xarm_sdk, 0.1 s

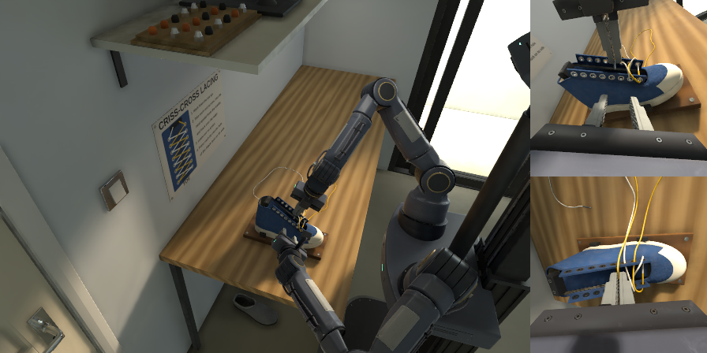R 492 -42 144, 36 -3 -93, -93 7 -36, 3. L 500 52 117, 22 -88 -41, -83 6 -56, 36. Base. Camera 363 818 1047, 21 -73 -65, -96 -28 0
right.set_servo_cartesian([491.8, -42.0, 144.4, -159.0, -0.1, -94.2])
right.set_gripper_position(21)
left.set_servo_cartesian([500.0, 52.0, 117.3, -126.6, -45.9, -138.2])
left.set_gripper_position(276)
base.move(0.0, 0.0, 0.0)

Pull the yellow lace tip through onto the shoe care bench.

right.set_servo_cartesian([495.3, -42.8, 135.7, -159.0, 0.0, -94.2])
left.set_servo_cartesian([500.0, 52.4, 116.6, -126.3, -45.5, -138.4])
left.set_gripper_position(230)
